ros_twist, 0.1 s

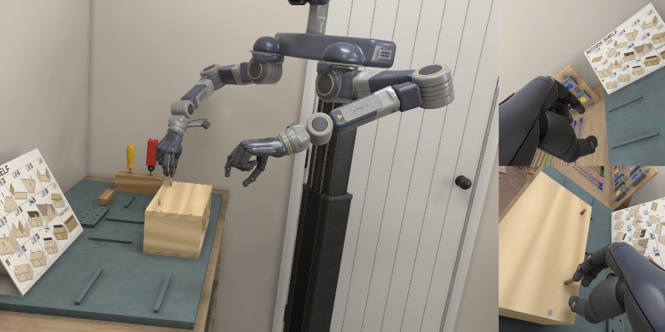R 419 -205 208, 0 0 -100, 66 76 0, 20, tips 15 30 124, 23 65 125, 6 65 125, -10 40 66, -21 39 59. L 440 312 346, 40 -14 -91, -86 30 -42, 22, tips 15 -21 124, 15 -73 125, 7 -43 74, -10 -40 66, -21 -39 59. Base. Camera 1006 1330 678, -49 -84 -25, -87 48 10

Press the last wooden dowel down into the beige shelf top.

right_twist: {linear: {x: 0.000, y: 0.000, z: 0.000}, angular: {x: 0.00, y: 0.00, z: 0.00}}
right_gripper: {position: 0.020}
right_thumb: {thumb_x: 0.000, thumb_y: 0.000, thumb_z: 0.000}
right_index: {index_x: 0.000, index_y: 0.000, index_z: 0.000}
right_middle: {middle_x: 0.000, middle_y: 0.000, middle_z: 0.000}
right_ring: {ring_x: 0.000, ring_y: 0.000, ring_z: 0.000}
right_little: {little_x: 0.000, little_y: 0.000, little_z: 0.000}
left_twist: {linear: {x: 0.004, y: -0.001, z: -0.001}, angular: {x: 0.00, y: 0.00, z: 0.00}}
left_gripper: {position: 0.022}
left_thumb: {thumb_x: 0.000, thumb_y: 0.000, thumb_z: 0.000}
left_index: {index_x: 0.000, index_y: 0.000, index_z: 0.000}
left_middle: {middle_x: 0.000, middle_y: 0.000, middle_z: 0.000}
left_ring: {ring_x: 0.000, ring_y: 0.000, ring_z: 0.000}
left_little: {little_x: 0.000, little_y: 0.000, little_z: 0.000}
cmd_vel: {linear: {x: 0.000, y: 0.000}, angular: {z: 0.00}}
